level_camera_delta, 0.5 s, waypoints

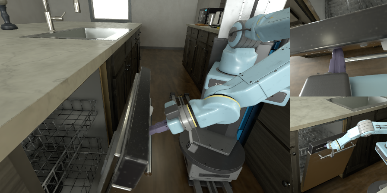R 26 284 329, -88 48 4, 4 -1 100, 0. Camera 1033, 1 47 88, 100 -3 0

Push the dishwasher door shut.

R372465504502500541500
